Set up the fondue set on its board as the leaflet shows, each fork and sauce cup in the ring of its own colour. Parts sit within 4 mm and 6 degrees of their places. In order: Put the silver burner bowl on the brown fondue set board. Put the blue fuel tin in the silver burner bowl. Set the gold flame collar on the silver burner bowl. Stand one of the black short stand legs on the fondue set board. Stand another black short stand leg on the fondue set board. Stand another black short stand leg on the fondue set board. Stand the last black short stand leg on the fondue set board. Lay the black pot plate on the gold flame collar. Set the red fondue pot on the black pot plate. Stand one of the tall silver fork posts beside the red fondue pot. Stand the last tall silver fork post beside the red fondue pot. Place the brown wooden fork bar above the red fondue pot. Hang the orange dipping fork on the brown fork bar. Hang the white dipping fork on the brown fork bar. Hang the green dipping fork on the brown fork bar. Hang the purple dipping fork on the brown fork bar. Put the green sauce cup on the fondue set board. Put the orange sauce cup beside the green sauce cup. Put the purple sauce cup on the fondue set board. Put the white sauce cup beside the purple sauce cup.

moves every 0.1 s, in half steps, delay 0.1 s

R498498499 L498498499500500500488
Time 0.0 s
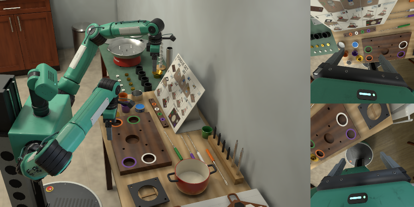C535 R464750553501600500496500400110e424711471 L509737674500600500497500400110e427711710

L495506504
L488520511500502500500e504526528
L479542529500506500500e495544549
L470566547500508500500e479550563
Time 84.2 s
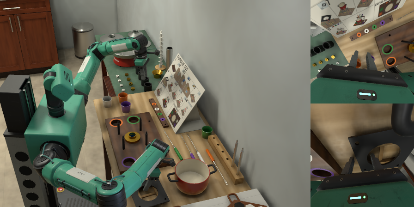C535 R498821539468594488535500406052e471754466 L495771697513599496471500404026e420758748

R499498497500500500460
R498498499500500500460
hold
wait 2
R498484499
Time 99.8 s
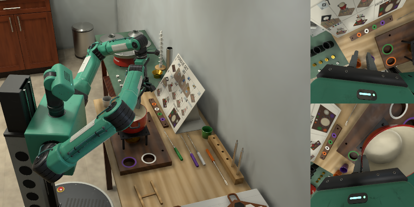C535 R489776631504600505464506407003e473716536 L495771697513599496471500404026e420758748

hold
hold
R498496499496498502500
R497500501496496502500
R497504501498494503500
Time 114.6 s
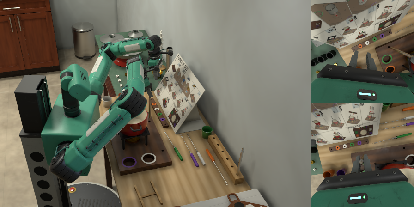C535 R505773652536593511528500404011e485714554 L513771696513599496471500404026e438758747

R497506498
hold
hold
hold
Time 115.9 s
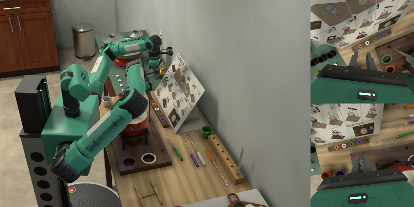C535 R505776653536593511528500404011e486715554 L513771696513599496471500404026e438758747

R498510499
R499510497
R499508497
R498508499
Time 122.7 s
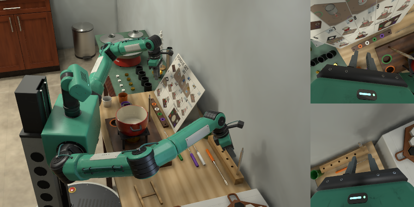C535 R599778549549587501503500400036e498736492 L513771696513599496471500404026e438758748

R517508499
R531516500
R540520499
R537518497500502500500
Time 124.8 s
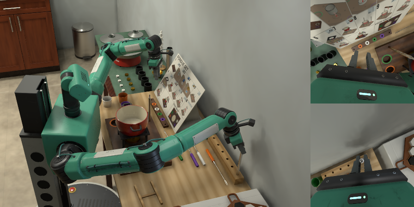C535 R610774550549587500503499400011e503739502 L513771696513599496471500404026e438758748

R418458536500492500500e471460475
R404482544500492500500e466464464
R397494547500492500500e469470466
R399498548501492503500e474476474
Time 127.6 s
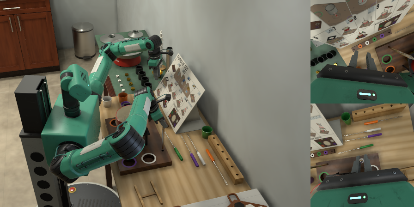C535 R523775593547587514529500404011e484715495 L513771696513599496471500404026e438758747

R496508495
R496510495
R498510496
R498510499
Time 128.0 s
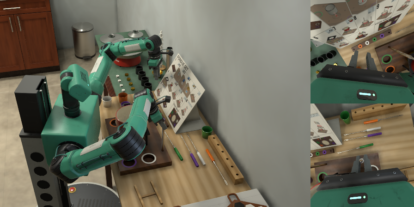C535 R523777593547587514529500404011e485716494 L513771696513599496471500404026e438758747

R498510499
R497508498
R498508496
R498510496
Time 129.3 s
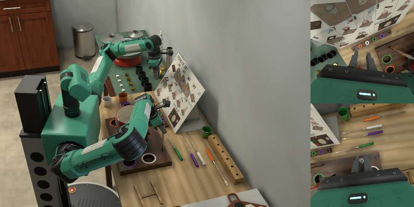C535 R523783593547587514529500404011e486717495 L513771696513599496471500404026e438758747

hold
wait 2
R497498498500500500515 L497498493496490500522
R499496497 L499496487490478501500
R499486497 L499496478482462503500
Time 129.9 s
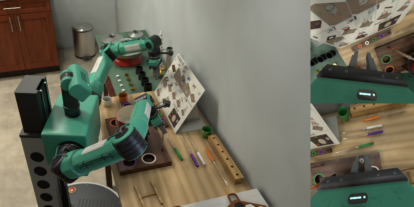C535 R523783593547587514529500404023e486717495 L513771696514599495474499404036e438758748

R501470498 L501494472476450504500
R518450505500502500500 L501494468473442505500
R535438505501504503500 L501496468472440506500
R529446469500508507500e488496481 L500506469471440512500
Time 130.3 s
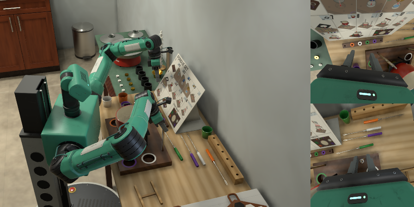C535 R525777593547587513528500404026e485716495 L514770691515598484509482402048e438759748

R512462425499512509500e475502446 L498516473469440516500
R493480399499512509500e468512423 L497524475468442520500
R480492393499510509500e466520419 L497532479471444524500
R476498395498512511500e461522419 L499542483471444524500
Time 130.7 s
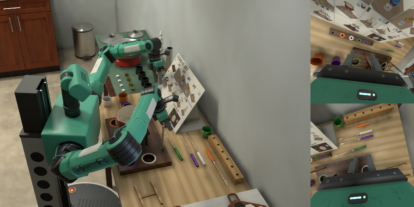C535 R528769580542590510521501402026e481716485 L514774685514594468552466422048e436763749

R474502399498512511500e459524422 L500548486471444524500
R473502396498512511500e456528423 L497554489469444527500
R473502393498512511500e453532425 L497556489470446529500
R473502396498510511500e450534429 L499558487470448529500
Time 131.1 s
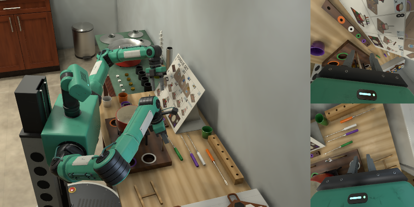C535 R523769558536593506513502401026e471722467 L514785682513587453585466460048e432772751

R472502398498510511500e450536433 L499560490470448529500
R473502396498512511500e448540436 L500562493470446529500
R475502397498512511500e446542440 L500564493473448528500
R474500399499512509500e446544447 L500554496476458523500
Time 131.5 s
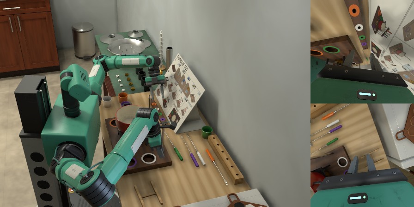C535 R518770535528596503504502400026e460730452 L514798680517578439598482504048e424783752

R473500396498512511500e445546449 L499542497481468519500
R474502394498512511500e446548454 L499524497488480511500e481506500
R475500397498510511500e449548461 L499512497494490506500e489494498
R474500399498510511500e451548465
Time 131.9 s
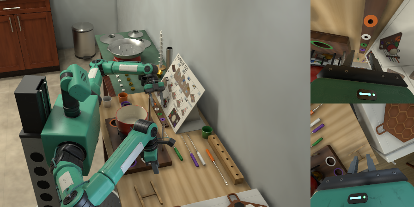C535 R512771513521598500496501400026e447741440 L515808680522571433595499530048e418789751

R475500409499510509500e457544471
R479498432498508506500e468532480
R481496459498504503500e480518490
R487496483
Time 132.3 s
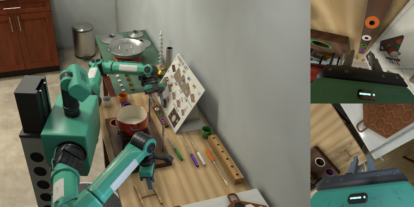C535 R507771493515599499489501401026e437750434 L515809679522571433595500532048e418788751

R495498497
hold
hold
hold
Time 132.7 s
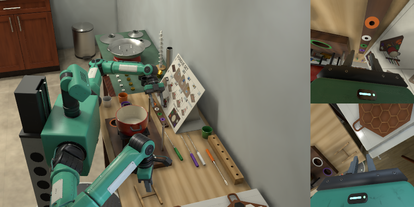C535 R506771491514599498488500401026e436751433 L515809679522571433595500532048e418788751

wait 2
L500514500500498500494
L500530500
L499542502
L499546502
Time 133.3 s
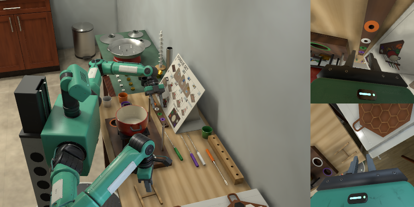C535 R506771491514599498488500401026e436751433 L515812679523571433595500532042e417788751

L497536501
L498518499
L498506499
hold
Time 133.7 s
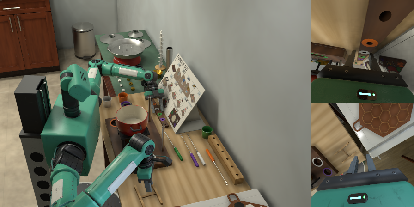C535 R506771491514599498488500401026e436751433 L515820680523571433595500533042e416789751

hold
L498498499499500497460
L498498499499500497460
L497498501500500500460
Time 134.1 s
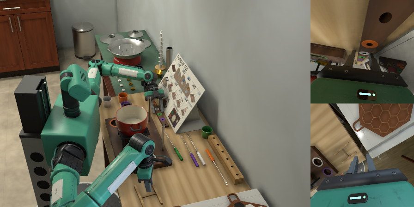C535 R506771491514599498488500401026e436751433 L515820679523570433595499533042e416789751

L497498501500500500490
L500498500500500500490
L500498500500500500490
L498498499
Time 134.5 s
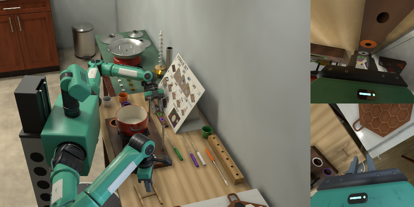C535 R506771491514599498488500401026e436751433 L515820680524570433595499533029e416789751

hold
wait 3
L498484499
L498464499
L498436499
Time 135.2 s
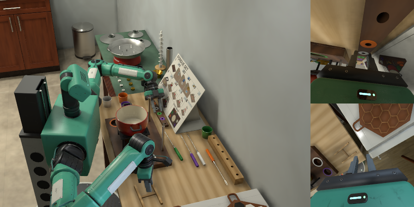C535 R506771491514599498488500401026e436751433 L515818679523570433595500533029e416789751

L499414497
L498400492
L499394487500502500500
L498394480
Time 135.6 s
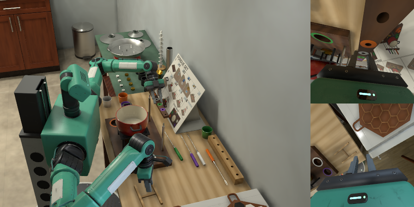C535 R506771491514599498488500401026e436751433 L515799678523570433595499533029e419786752

L498396473
L497398463
L497402453500502500500
L494416437
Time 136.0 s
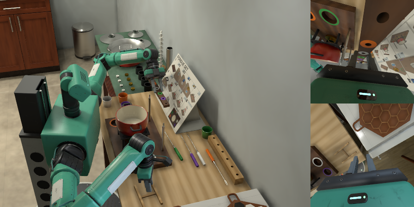C535 R506771491514599498488500401026e436751433 L515777672523571433595500532029e428778751

L494428423e548438488
L493446410e545438486
L491464402498502499500e548440480
L492478396e550440477
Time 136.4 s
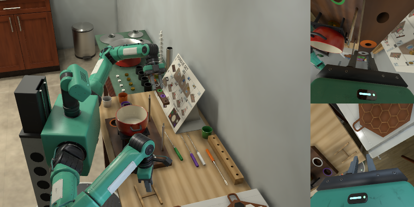C535 R506771491514599498488500401026e436751433 L514763654522571433595500531029e438765749

L492486396e551438471
L491490395e555438466
L491492398498502499500e555440461
L493504420
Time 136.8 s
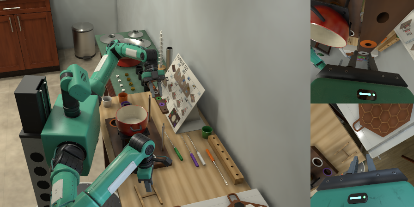C535 R506771491514599498488500401026e436751433 L512760631521571433595500530029e449751743

L495518447
L498520477
L499516494
L499508502
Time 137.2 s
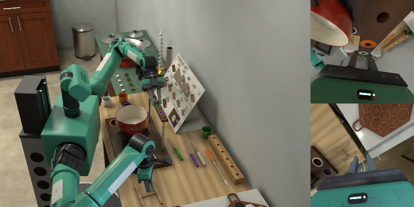C535 R506771491514599498488500401026e436751433 L512764621521570432596500529029e456745738

hold
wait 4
L498498503
hold
hold
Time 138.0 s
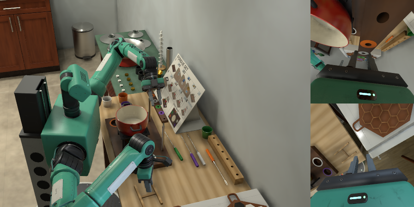C535 R506771491514599498488500401026e436751433 L512765621521570432596500529029e456746738

hold
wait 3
L497502501
L498506499500502500500
L497508498
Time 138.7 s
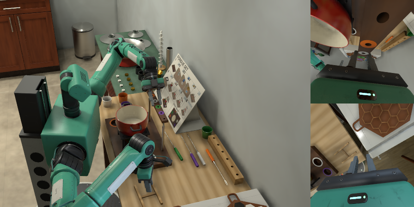C535 R506771491514599498488500401026e436751433 L512765622521570432596500529029e456746739

L497508498
L496510500501500498500
L497510501
L499510502
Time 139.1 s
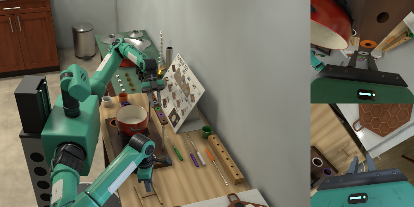C535 R506771491514599498488500401026e436751433 L512768621521570432596499528029e456747739

L499510502
L497510501
L497508501
L497508501
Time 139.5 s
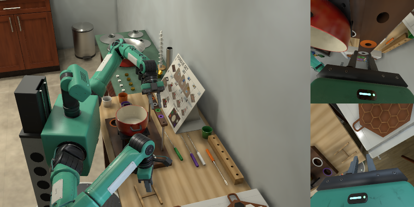C535 R506771491514599498488500401026e436751433 L512770621521571432596499528029e456748739

L498510499
L498510499
L497510501
hold
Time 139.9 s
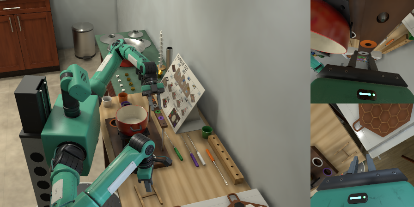C535 R506771491514599498488500401026e436751433 L512773621521571432596499528029e457748739

hold
hold
L499498502500500500500
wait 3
L498498499500500500515
hold
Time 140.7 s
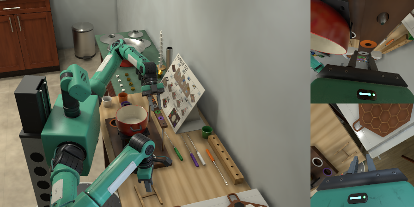C535 R506771491514599498488500401026e436751433 L512773621521570432596499529029e456749739

hold
L497500501
hold
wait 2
R497494501 L497494501
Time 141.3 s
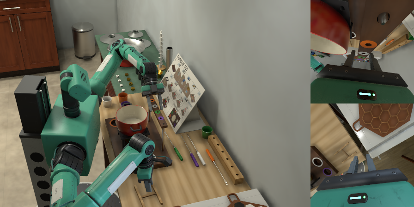C535 R506771491514599498488500401026e436751433 L512773621521570432596499528044e457749739

R497486501e502486501 L497484501e500486500
R499474502e502472501 L497474501e501472498
R499462502e502462501 L497464501e503464499
R497454501e503458502 L499454502e503460499
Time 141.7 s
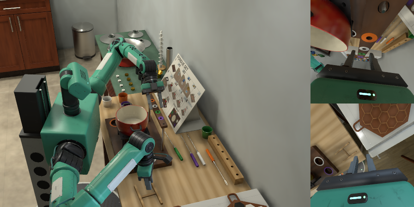C535 R506767491514599499488500401026e436748433 L512769621521570432596499528044e456746739

R497448501e503454502 L499448502e503456499
R498450499e503454502 L497450501e501454498
R498454499e502456501 L498456499e501456498
R497458501e502460501 L498458499e503460499
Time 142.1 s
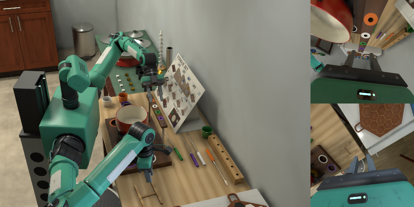C535 R506756491514599498488500401026e436739433 L512758621521570432596499529044e456737739

R499460502e503460499 L497460501e503462499
R499456502e503456502 L497458501e503460499
R497458501e502458501 L499458502e501460498
R497462501e502462501 L497460501e501460498
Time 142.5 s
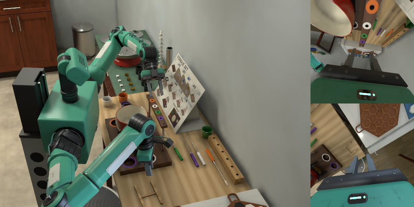C535 R506747491514599498488500401026e436730433 L512749621521570432596499529044e457728739

R497462501e503462499 L497462501e503462499
R497458501e503458499 L497460501e503460499
R497454501e502454501 L497454501e501456498
R497456501e502456501 L497456501e501456498
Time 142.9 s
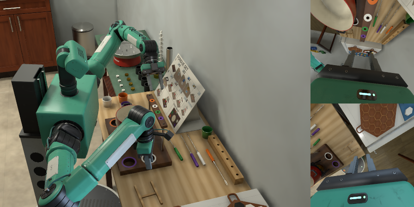C535 R506739491514599498488500401026e436721433 L512741621521570432596499529044e457719739

R497458501e502458501 L497458501e503458499
R500458500e502458501 L500458500e503458499
R500460500e502460501 L500460500e503460499
R497466501e503464499 L497466501e502464501
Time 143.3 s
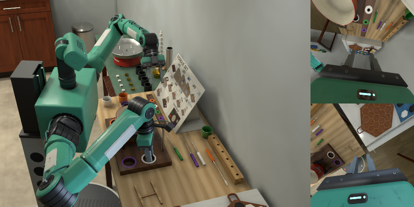C535 R506730491514599499488500401026e436712433 L512731621521570432596499529044e456710739

R497476501e501470498 L497476501e502470501
hold
L497498501
R497498501
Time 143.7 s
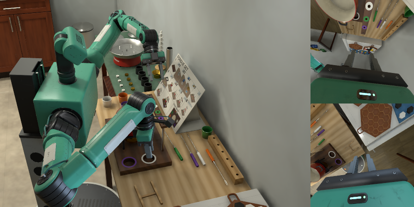C535 R506726491514599498488500401026e436706433 L512728621521570432596499528044e457704739

hold
hold
R504504509501510498500 L494502513505508496500
R513514517502524497500 L493510526508516491500
R525526532502540494500 L492520547515528484500
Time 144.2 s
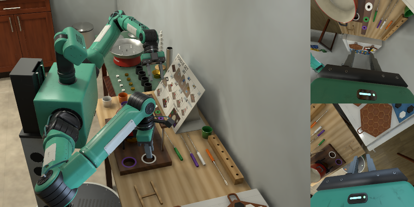C535 R506726492514599498485501401026e436706433 L511728622520571433596497526044e456704740

R536536544504554490500 L489526566523540479500
R542542550505562489500e538468522 L486530579528548475500
R542544550505564489500 L485534580529550473500
R540542549505566489500 L485532580529550473500
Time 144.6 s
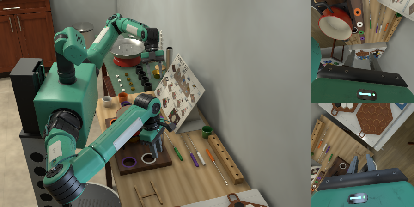C535 R514734500519598494450505413026e443701436 L510734635514578439598481498044e451712744

R540544549506566487500 L488532580530548474500e473524513
R540544549506566487500 L488532580530550474500e468520513
R538544548505566489500 L488532580529550476500
R540544549505566489500e567470552 L488532580528552478500
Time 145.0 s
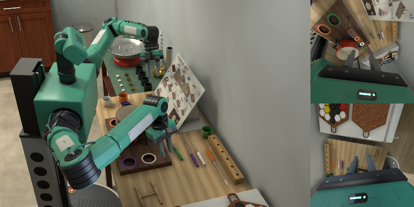C535 R523744511523597487416513448026e455695444 L507741652510588453584467457044e444718747

R541544547506564487500e566472556 L488530580526554481500
R538542548506564487500e569478560 L486530579525556487500
R538544548505566489500e570484565 L484530578523558493500
R538544548505566489500e570490570 L484530578522558495500
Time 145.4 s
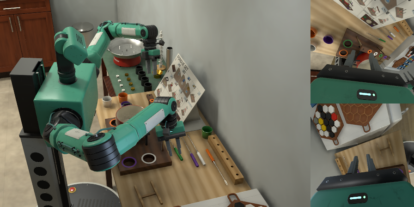C535 R533754522523595479403522494026e470688456 L505748670507594468555469422044e437725750

R540544546505566489500e567496570 L488532580522560495500
R538542548506566487500e565502569 L488530580523560493500
R537544547506566487500e562508570 L486530579523558493500
R537546547506564483500e556510568 L487528577523556493500
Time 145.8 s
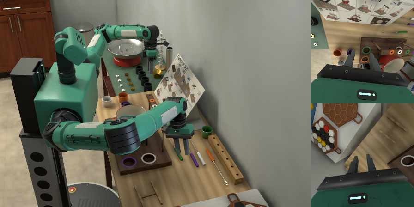C535 R542764533518594472414529542026e484687472 L502756688500598482514482402044e431730751

R538544548506560475500 L490524569522552495500
R541542547506560471500 L491518551517540496500
R541544547506560471500 L494510532511526497500
R541544547506558471500 L497502512506512499500
